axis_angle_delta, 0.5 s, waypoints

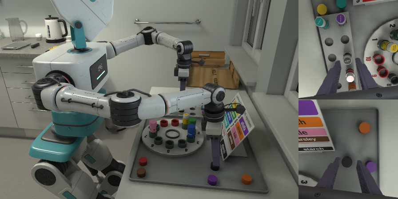R 631 -189 59, 15 -2 -99, -17 -99 -1, 46. L 495 191 111, 0 0 -100, 0 -100 0, 41. Base. Camera 490 -912 642, -13 89 -44, 99 14 -1

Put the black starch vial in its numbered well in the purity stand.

right position: 0.0 0.0 0.0
left position: -0.1 0.2 -4.6; rotation: 0.88 0.45 -0.13 0.3
base: 0.0 0.0 0.0
